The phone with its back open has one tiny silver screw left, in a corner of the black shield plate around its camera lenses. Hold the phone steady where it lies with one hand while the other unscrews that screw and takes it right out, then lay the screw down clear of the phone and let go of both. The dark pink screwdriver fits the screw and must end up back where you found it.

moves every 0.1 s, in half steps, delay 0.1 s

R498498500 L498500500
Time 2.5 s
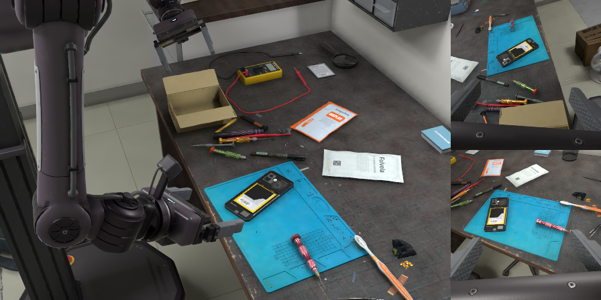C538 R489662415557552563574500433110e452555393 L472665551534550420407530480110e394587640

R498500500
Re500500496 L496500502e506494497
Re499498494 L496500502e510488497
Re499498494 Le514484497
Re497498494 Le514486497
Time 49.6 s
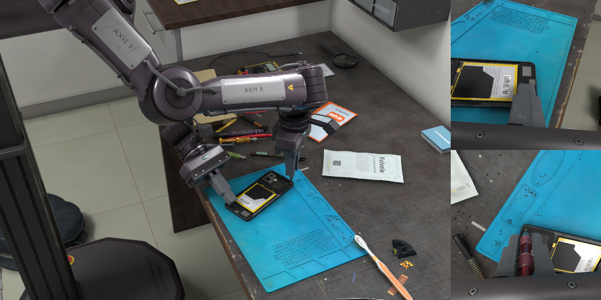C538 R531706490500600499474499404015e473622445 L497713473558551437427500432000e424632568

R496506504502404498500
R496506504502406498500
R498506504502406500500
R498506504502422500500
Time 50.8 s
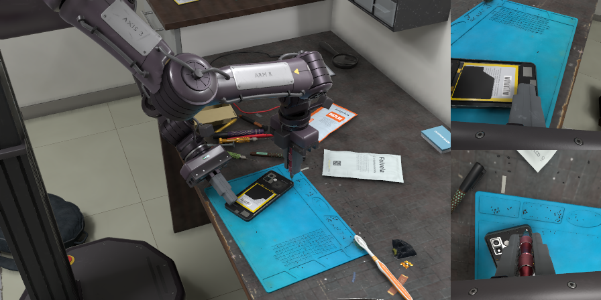C538 R531705490500600500545500411015e477618441 L497713473558551437427500432000e424632569

R498498498500606500500e481522516
R498498500500608500500
R498500500500608502500
R496498500500608500500
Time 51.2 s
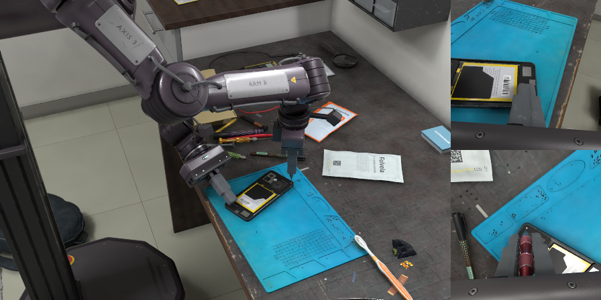C538 R531704490500600500466500406015e472623444 L497713473558551437427500432000e424632568

R496498498500606500500
R496498498500606500500e478524522 L494510505
R496498502500608500500
R498500502500608500500
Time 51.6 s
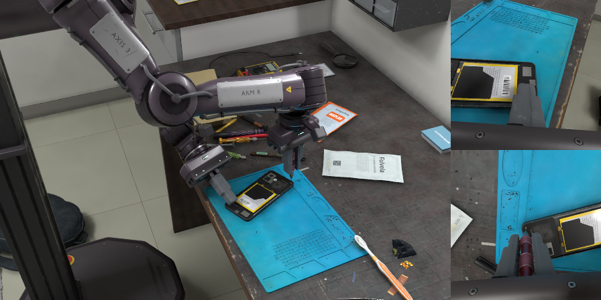C538 R531704490500600500408500461015e467628448 L497713473558551437427500432000e424632568

R500498500500606500500
R496498500500606500500
R496498500500606500500
R498500502500606500500
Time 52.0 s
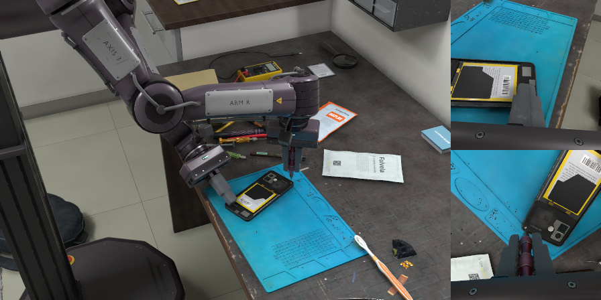C538 R530704490500600500409500541015e460633453 L497713473558551437427500432000e424632568

R498498502500608500500
R498498502500608500500
R498498500500606500500
R498498500500606500500
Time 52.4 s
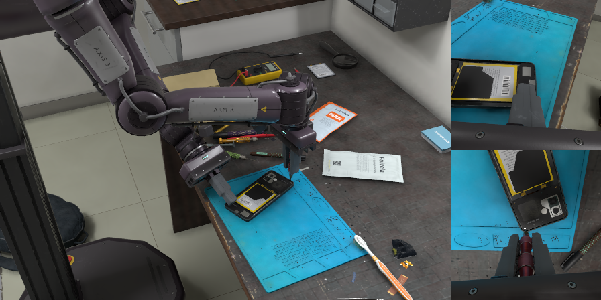C538 R530704490500600500468500595015e453637460 L497713473558551437427500432000e424632568

R498498500500604500500
R500498502500604500500
R500498502500606500500
R498498502498606498500
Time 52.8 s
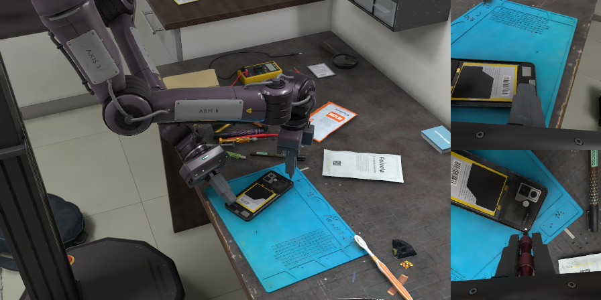C538 R531704490500600501547500588015e447639463 L497713473558551437427500432000e424632568

R498500502498606500500
R500498500500606500500
R500498500500606498500
R498498500500606498500
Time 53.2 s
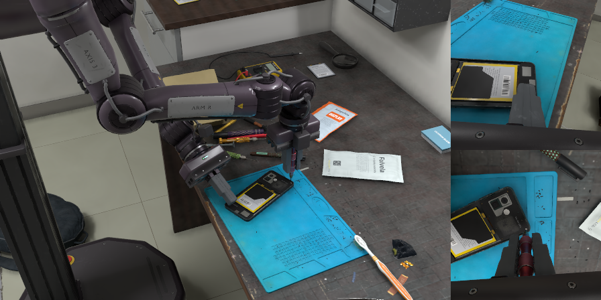C538 R531704490500600500597500526015e444639466 L497713473558551437427500432000e424632568

R500498500500606500500
R500498500500606500500
R500498500500606500500
R498498500500606500500
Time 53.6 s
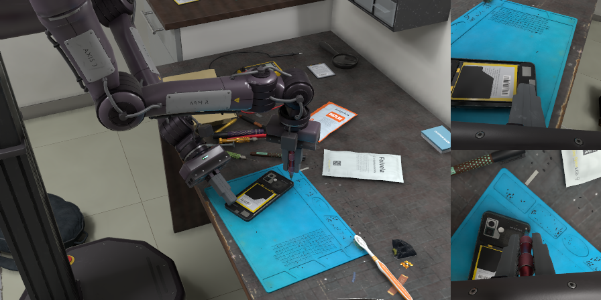C538 R531704490500600501585500447015e444639469 L497713473558551437427500432000e424632568

R498498500498606500500e511496511
R498500500498606500500
R500500498500600500500e519490530
R498502500500562500500
